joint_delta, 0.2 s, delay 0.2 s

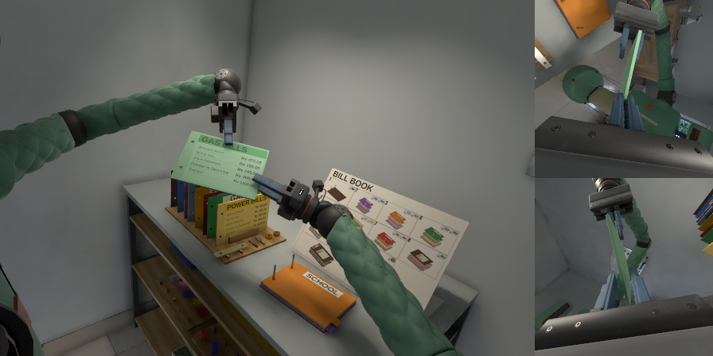R joints 66 32 -68 104 -8 51 -33, 663 108 298, -45 85 28, 41 47 -78, 25. L joints 84 57 -64 105 -39 92 20, 657 226 368, -42 -67 -62, -41 -47 78, 4. Torso joints 569. Base. Camera 139 -436 605, 67 65 -36, 72 -68 10

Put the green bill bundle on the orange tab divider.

R500500500500500499500475 L500500500500501500500496 B500500500
